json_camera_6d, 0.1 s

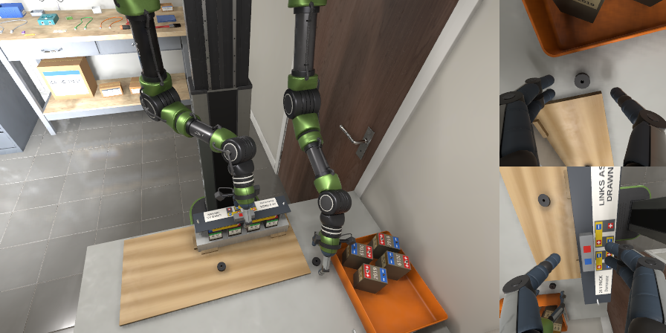R -22 152 838, -5 65 76, -27 -74 62, 66, tips 0 -43 146, 12 40 147, -12 40 147. L 240 310 886, -4 68 73, -6 73 -68, 83, tips 0 51 146, 12 -49 146, -12 -49 147. Base. Camera 901, 4 -68 -73
{"right": {"position": [-0.022, 0.152, 0.838], "rotation": [-0.961, 0.171, -0.216, -0.270, -0.739, 0.618], "gripper": 0.066, "thumb": [0.000, -0.043, 0.146], "index": [0.012, 0.040, 0.147], "middle": [-0.012, 0.040, 0.147]}, "left": {"position": [0.240, 0.310, 0.886], "rotation": [0.997, 0.074, -0.010, -0.061, 0.728, -0.683], "gripper": 0.083, "thumb": [0.000, 0.051, 0.146], "index": [0.012, -0.049, 0.146], "middle": [-0.012, -0.049, 0.147]}, "base": [0.000, 0.000, 0.000]}

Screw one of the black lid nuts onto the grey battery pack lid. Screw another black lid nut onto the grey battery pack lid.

{"right": {"position": [-0.049, 0.180, 0.800], "rotation": [-0.967, 0.154, -0.201, -0.248, -0.737, 0.628], "gripper": 0.083, "thumb": [0.000, -0.050, 0.146], "index": [0.012, 0.049, 0.147], "middle": [-0.012, 0.049, 0.146]}, "left": {"position": [0.240, 0.311, 0.886], "rotation": [0.997, 0.074, -0.011, -0.061, 0.728, -0.683], "gripper": 0.084, "thumb": [0.000, 0.051, 0.146], "index": [0.012, -0.050, 0.146], "middle": [-0.012, -0.050, 0.147]}, "base": [0.000, 0.000, 0.000]}
